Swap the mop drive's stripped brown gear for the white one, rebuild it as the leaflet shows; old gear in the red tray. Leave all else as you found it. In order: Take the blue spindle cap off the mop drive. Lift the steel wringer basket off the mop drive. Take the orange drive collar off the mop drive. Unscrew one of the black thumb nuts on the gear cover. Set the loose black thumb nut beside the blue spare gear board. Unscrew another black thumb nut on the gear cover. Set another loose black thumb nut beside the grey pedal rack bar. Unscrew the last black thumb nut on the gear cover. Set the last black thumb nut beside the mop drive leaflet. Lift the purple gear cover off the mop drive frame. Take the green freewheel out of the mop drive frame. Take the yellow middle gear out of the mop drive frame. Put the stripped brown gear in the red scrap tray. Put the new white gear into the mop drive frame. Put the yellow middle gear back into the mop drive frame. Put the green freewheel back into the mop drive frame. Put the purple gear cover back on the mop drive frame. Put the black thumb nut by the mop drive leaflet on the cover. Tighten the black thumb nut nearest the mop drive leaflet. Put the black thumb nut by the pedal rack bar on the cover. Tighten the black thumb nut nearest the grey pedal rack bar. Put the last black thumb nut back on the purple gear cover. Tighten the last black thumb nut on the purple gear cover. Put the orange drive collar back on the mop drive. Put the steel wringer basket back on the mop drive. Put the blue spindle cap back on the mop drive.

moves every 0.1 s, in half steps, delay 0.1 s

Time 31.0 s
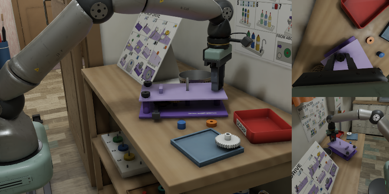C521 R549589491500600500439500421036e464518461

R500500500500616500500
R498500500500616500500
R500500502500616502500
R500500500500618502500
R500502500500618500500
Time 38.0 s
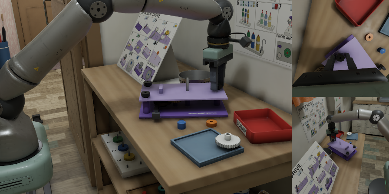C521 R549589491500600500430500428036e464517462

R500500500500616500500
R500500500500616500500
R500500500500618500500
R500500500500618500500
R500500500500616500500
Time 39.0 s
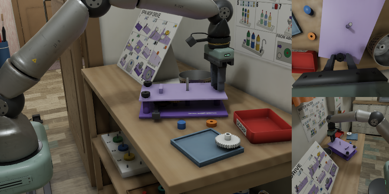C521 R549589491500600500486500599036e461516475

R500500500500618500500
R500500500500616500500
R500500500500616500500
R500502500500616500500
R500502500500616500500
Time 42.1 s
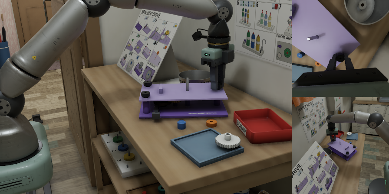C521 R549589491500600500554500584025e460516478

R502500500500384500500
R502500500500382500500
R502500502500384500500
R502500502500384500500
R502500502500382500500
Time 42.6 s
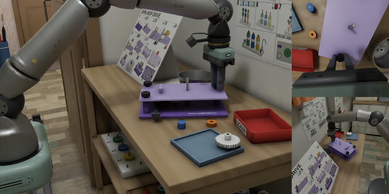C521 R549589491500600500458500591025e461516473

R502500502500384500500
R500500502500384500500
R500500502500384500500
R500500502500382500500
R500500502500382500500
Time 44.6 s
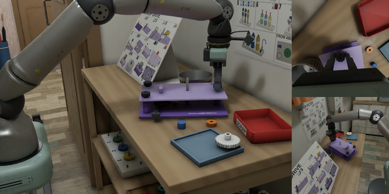C521 R549589491500600500473500404036e465519460

R500500500500592500500
R500500500500608500500
R500500502500614500500
R500500500500616500500
R500500500500618500500
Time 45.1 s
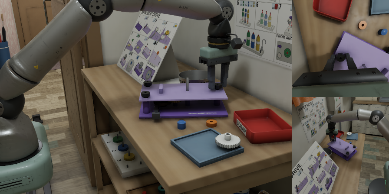C521 R549589491500600500406500465036e464517464

R500500500500618500500
R500500500500616500500
R500500498500616500500
R500500500500616500500
R500500500500616500500
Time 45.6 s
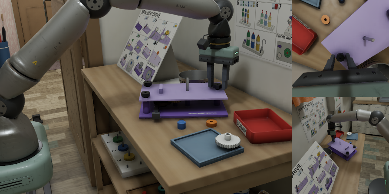C521 R549589491500600500428500569036e462516471

R500500500500616500500
R500500500500616500500
R500500500500616500500
R500500500500618502500
R500500500500618502500
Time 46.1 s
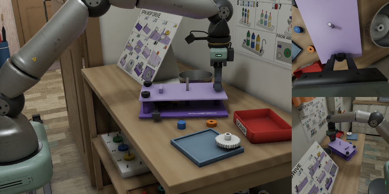C521 R549589491500600500541500591036e461516478

R500502500500616500500
R500500500500616500500
R500500500500616500500
R500500500500616500500
R498500500500616500500
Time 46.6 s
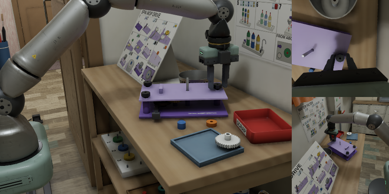C521 R549589491500600500599500515036e460517483

R500500498498616500500
R500500500498614500500
R500500500500600500500
R500500500500578500500
R500500500500544500500
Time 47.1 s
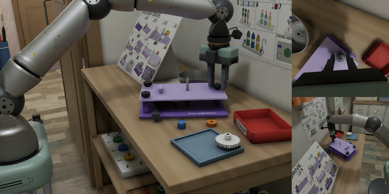C521 R549589491500600500564500423036e459519489

R500500500500514498500
hold
R500500500500500500500
hold
R500500500500500500464
hold
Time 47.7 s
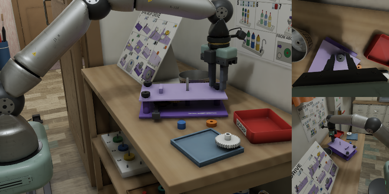C521 R549589491500600500553500415036e459519491

hold
hold
R500500500500494500500
R500500500500466500500
R500500500500436500500
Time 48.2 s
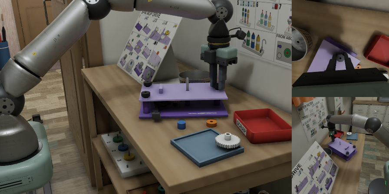C521 R549589491500600500558500418025e459519490

R500500500500410500500
R500500500500392500500
R500500500500384500500
R500500500500384500500
R500500500500384500500
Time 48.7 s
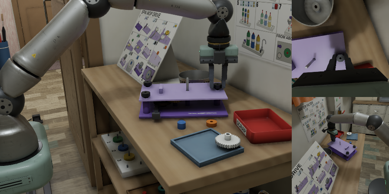C521 R549589491500600500600500510025e460517484

R500500500500382500500
R500500500500382500500
R500500500500384500500
R500500500500384500500
R500500500500382500500
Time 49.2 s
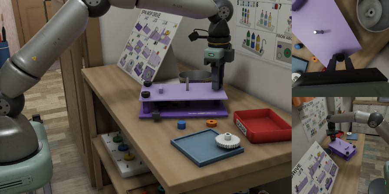C521 R549589491500600500545500589025e460516479

R500500500500382500500
R500500500500384500500
R500500500500384500500
R500500500500384500500
R500500500500384500500
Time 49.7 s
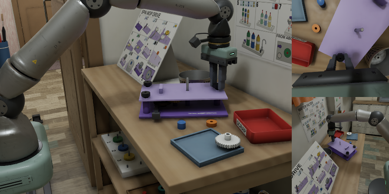C521 R549589491500600500439500579025e462516472

R500500502500382500500
R500500502500382500500
R500500502500382500500
R500500500500384500500
R500500500500384500500
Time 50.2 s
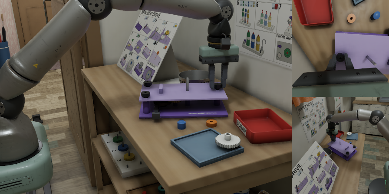C521 R549589491500600500402500480025e463517466

R500500500500384500500
R500500502500386500500
R500500502500400500500
R500500500502420500500
R500500500500454500500
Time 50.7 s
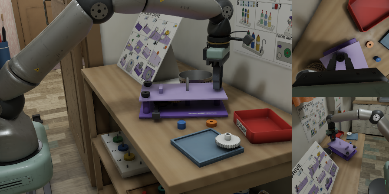C521 R549589491500600500466500406025e465518461

hold
hold
R500500500500500500511
hold
hold
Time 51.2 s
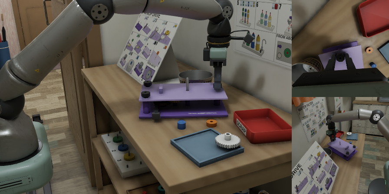C521 R549589491500600500479500402036e465518460

hold
R500500500500504500500
R500500500500524500500
R500500500500550500500
R500500500500578500500
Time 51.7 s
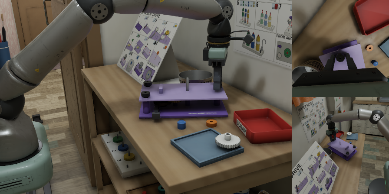C521 R549589491500600500466500406036e465518460

R500500500500600500500
R500500502500610500500
R500500500500612500500
R500500500500612500500
R500500500500612500500
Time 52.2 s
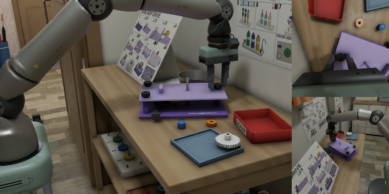C521 R549589491500600500403500475036e463517465

R500500500500612500500
R500500500500612500500
R500500500500612500500
R500500500500612500500
R500500500500612500500
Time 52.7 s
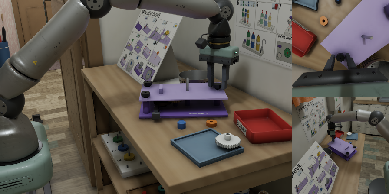C521 R549589491500600500432500574036e462516471

R500500500500610500500e496498513
R500500500500610500500
R500500500500612500500
R500502502500612500500
R500500500500612500500
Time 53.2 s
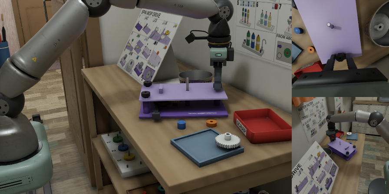C521 R549589491500600500542500591036e461516478

R500500498500612500500
R500500500500612500500
R500500500500612500500
R500500500500608500500
R500500500500588500500
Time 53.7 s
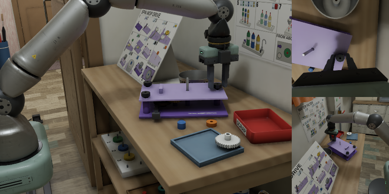C521 R549589491500600500600500508036e460517483

R500500500500562500500
R500500500500534500500
hold
hold
hold
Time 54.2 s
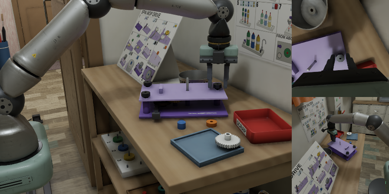C521 R549589491500600500598500478036e460518485

R500500500500500500464
hold
hold
hold
R500500500500486498500
R500500500500462500500
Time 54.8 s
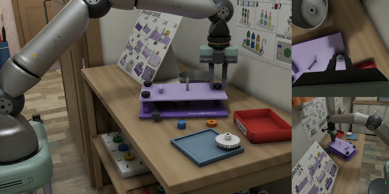C521 R549589491500600500598500479025e460518485

R500500500500434500500
R500500500500406500500
R500500500500392500500
R500500500500386500500
R502500500500384500500
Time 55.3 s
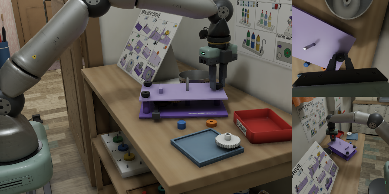C521 R549589491500600500584500555025e460516481

R502500500500384500500
R502500500500386500500
R502500500502386500500
R502500500502386500500
R502500502500384500500
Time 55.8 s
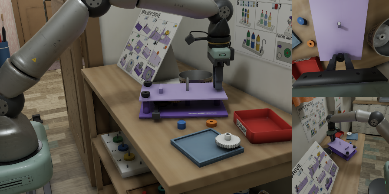C521 R549589491500600500478500598025e461516474

R502500502500384500500
R502500502500386500500
R502500502500386500500
R500500502500384500500
R500500502500384500500
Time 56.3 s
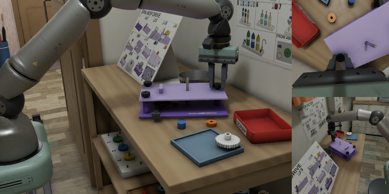C521 R549589491500600500406500535025e462516469

R500500502500384500500
R500500502500398500500
R500500502500422500500
R500498500500450500500
R500496500502478500500
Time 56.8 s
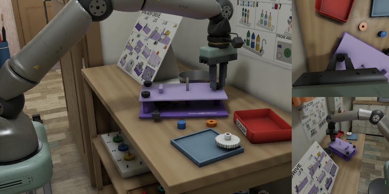C521 R549588491500600499415500447025e464517464

R500496500
hold
hold
R500478500
R498460498
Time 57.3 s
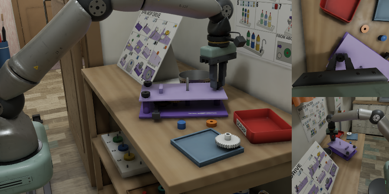C521 R549586491500600500418500443025e463517463

R488458488500502500500
R475472474500504502500
R453490454500508502500
R437508436500510500500
R430520428500510500500
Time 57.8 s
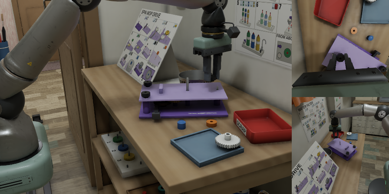C521 R541580483500600500415500447025e457510460

R428526428500510500500
R428528430498510500500
R430528430498510502500
R430530430500510502500
R430528428500510500500
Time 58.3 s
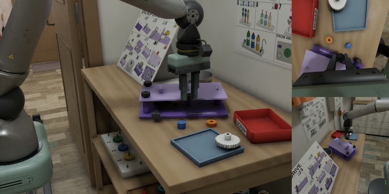C521 R522588463500600500411500455025e440498452

R430528428500510500500
R430530430500510500500
R435534435500510500500
R445538443500508502500
R465540464500506502500
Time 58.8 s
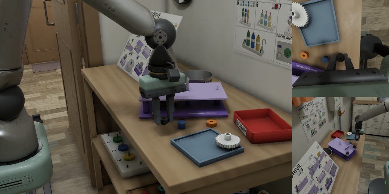C521 R503597444500600500407500464025e426492449

R485538484
R495532497498500500500
R500524500
R500512500
hold
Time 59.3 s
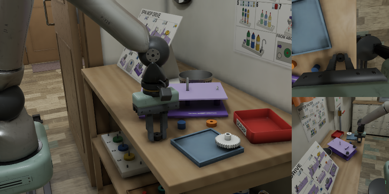C521 R499605441500600500406500465025e427492447

hold
R500502500500500500515
hold
hold
hold
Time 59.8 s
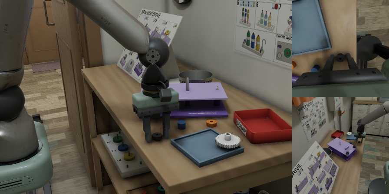C521 R499606441500600500406500465040e427492447

R500494500
R500474500
R500452502500504500500
R499432506500516500500
R498420511500530500500
R497434519500554500500
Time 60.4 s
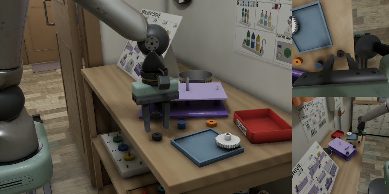C521 R499593442500600500404500474040e420489451

R497458525500576500500
R494478532500590502500
R494490534500598500500
R494498534500600500500
R494498534500602500500
